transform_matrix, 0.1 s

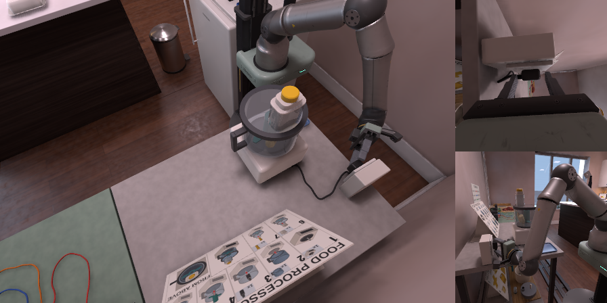R 639 -82 80, 51 -86 0, 0 0 100, 58. Base. Camera 736 -564 747, -45 19 -87, 48 88 -6
matrix: 0.857 0.004 0.515 0.639 0.515 0.000 -0.857 -0.082 -0.004 1.000 -0.002 0.080; gripper: 0.058
base: 0.000 0.000 0.000

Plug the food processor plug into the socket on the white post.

matrix: 0.857 0.004 0.515 0.622 0.515 0.000 -0.857 -0.053 -0.004 1.000 -0.002 0.081
